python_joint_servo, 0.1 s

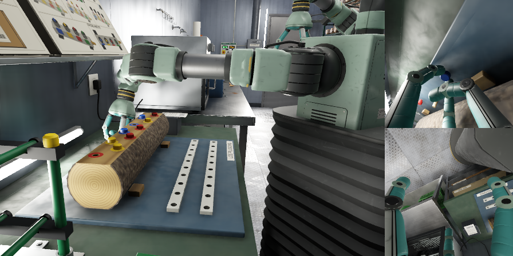R joints 119 31 -72 108 -110 142 123, 362 -123 338, 0 0 -100, 0 100 0, 142, tips 0 -82 147, 71 41 147, -71 41 147. L joints 94 52 -107 65 -134 112 -84, 529 529 29, -16 31 -94, 45 -82 -35, 24, tips 0 -26 111, 16 -7 147, -15 -8 147. Torso joints 324. Base. Camera -405 731 331, 85 -46 -26, -47 -88 2
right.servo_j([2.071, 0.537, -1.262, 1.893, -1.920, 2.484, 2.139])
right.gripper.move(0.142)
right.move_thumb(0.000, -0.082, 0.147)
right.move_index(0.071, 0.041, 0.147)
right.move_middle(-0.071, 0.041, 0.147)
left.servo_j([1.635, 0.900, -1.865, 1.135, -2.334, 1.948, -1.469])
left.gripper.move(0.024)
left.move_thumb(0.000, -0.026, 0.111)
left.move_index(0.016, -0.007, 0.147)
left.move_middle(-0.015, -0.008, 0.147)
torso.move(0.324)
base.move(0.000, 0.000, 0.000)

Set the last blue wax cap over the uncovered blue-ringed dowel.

left.servo_j([1.634, 0.899, -1.865, 1.133, -2.332, 1.948, -1.471])
left.gripper.move(0.010)
left.move_index(0.005, -0.007, 0.144)
left.move_middle(-0.006, -0.006, 0.144)
